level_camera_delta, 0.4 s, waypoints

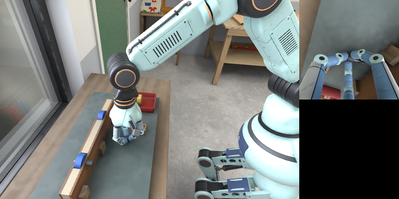R -57 475 396, 0 100 0, -99 0 11, 10, tips 0 -11 143, 13 5 144, -13 5 144. Base. Camera 508, 2 62 79, 100 -4 0

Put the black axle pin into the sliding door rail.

R500473503500500502490t500508496i482493490m517493491 B500500500
